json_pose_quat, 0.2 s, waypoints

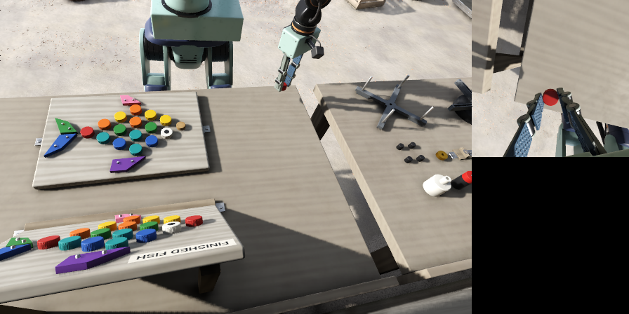R 230 295 71, 0 0 -100, 55 -84 0, 30. Base. Camera 868 -23 639, -53 18 -83, 14 98 13
{"arm": {"position": [0.230, 0.295, 0.071], "rotation": [0.001, 0.958, 0.287, 0.000], "gripper": 0.030}, "base": [0.000, 0.000, 0.000]}

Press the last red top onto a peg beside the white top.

{"arm": {"position": [0.248, 0.251, 0.079], "rotation": [0.001, 0.958, 0.287, -0.002], "gripper": 0.000}}
